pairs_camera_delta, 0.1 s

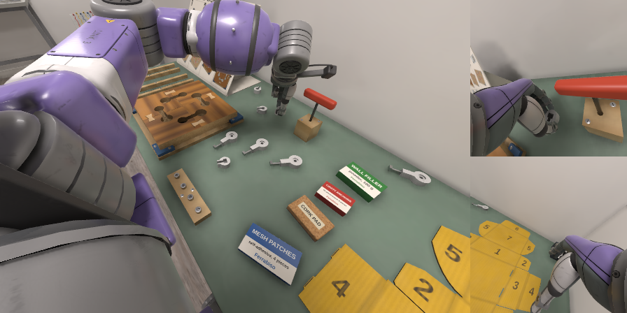R 386 296 -131, 0 65 76, 89 -34 30, 96, tips 15 -12 123, 21 106 124, 4 106 125, -13 107 122. L 143 -151 551, 0 65 76, -19 74 -64, 22, tips 16 -27 124, 24 -65 125, 7 -64 125, -10 -40 58. Base. Head 53 49. Camera 379, 0 -66 -76

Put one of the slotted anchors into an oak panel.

R: position x=+0 y=+0 z=+0 thumb thumb_x=+0 thumb_y=+0 thumb_z=+0 index index_x=+0 index_y=+0 index_z=+0 middle middle_x=+0 middle_y=+0 middle_z=+0 ring ring_x=+0 ring_y=+0 ring_z=+0 | L: position x=-42 y=-23 z=-4 rotation rx=-0.1 ry=+0.0 rz=+0.0 grip=-15 thumb thumb_x=+1 thumb_y=-12 thumb_z=-3 index index_x=-1 index_y=+6 index_z=-2 middle middle_x=+0 middle_y=+5 middle_z=-2 ring ring_x=+0 ring_y=-1 ring_z=-1 | base forward=+0 left=+0 turn_left=+0.0 | head pan=-0.1 tilt=+0.0
